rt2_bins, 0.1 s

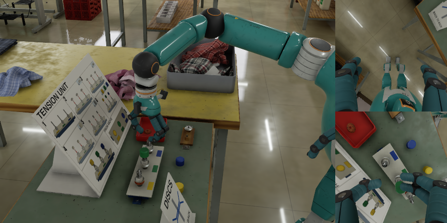R 530 -467 115, 0 0 -100, -19 98 -1, 35, tips 0 -27 129, 12 25 131, -12 25 131. L 434 63 284, 0 0 -100, 0 -100 0, 126, tips 0 75 145, 12 -74 147, -12 -74 147. Camera 1033 243 734, -54 -66 -52, -77 63 0

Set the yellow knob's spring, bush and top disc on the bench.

0 142 141 128 128 128 129 184 128 128 128 128 128 128 128 128 128 128 128 128 128 128 128 0 128 128 128 128 128 128 128 128 128
